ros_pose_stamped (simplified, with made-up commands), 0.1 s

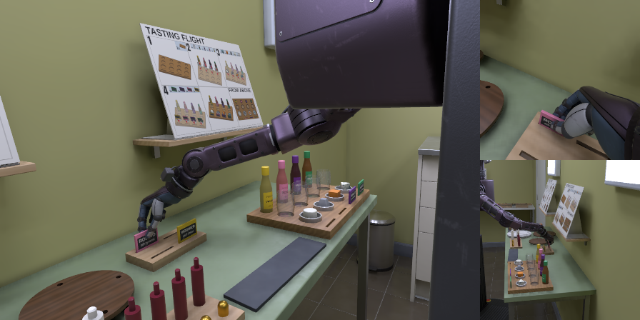R 538 141 903, -19 38 -91, 89 45 0, 0, tips 13 33 104, 19 45 106, 5 45 105, -8 34 51, -17 33 46. Base. Camera -141 263 1178, 86 -47 -18, -49 -87 -4
pose: {position: {x: 0.5385, y: 0.1408, z: 0.9029}, orientation: {x: -0.511, y: -0.832, z: -0.113, w: 0.186}}
gripper: {position: 0.0000}
thumb: {thumb_x: 0.0126, thumb_y: 0.0327, thumb_z: 0.1041}
index: {index_x: 0.0189, index_y: 0.0451, index_z: 0.1058}
middle: {middle_x: 0.0048, middle_y: 0.0454, middle_z: 0.1049}
ring: {ring_x: -0.0081, ring_y: 0.0335, ring_z: 0.0511}
little: {little_x: -0.0170, little_y: 0.0325, little_z: 0.0461}
base: {forward: 0.0000, left: 0.0000, turn_left: 0.000}

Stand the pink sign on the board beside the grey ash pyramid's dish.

pose: {position: {x: 0.5382, y: 0.1409, z: 0.9064}, orientation: {x: -0.511, y: -0.832, z: -0.112, w: 0.186}}
thumb: {thumb_x: 0.0148, thumb_y: 0.0500, thumb_z: 0.0969}
index: {index_x: 0.0172, index_y: 0.0350, index_z: 0.1018}
middle: {middle_x: 0.0044, middle_y: 0.0377, middle_z: 0.1012}
ring: {ring_x: -0.0081, ring_y: 0.0336, ring_z: 0.0495}
little: {little_x: -0.0171, little_y: 0.0326, little_z: 0.0443}
base: {forward: 0.0001, left: -0.0001, turn_left: 0.000}
